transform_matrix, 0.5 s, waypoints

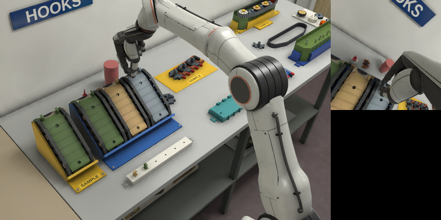R 724 -270 986, -10 3 -99, 94 -33 -11, 1, tips 21 50 177, 22 82 178, 9 62 103, -14 57 92, -30 55 82. Camera 83 585 1773, 37 -65 -67, -84 -54 6
matrix: 0.333 0.937 -0.103 0.724 0.943 -0.331 0.034 -0.270 -0.002 -0.109 -0.994 0.986; gripper: 0.001; thumb: 0.021 0.050 0.177; index: 0.022 0.082 0.178; middle: 0.009 0.062 0.103; ring: -0.014 0.057 0.092; little: -0.030 0.055 0.082

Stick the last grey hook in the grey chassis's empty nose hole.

matrix: 0.379 0.923 -0.063 0.727 0.926 -0.378 0.020 -0.267 -0.005 -0.066 -0.998 0.977; gripper: 0.000; thumb: 0.021 0.051 0.177; index: 0.022 0.080 0.178; ring: -0.015 0.057 0.092
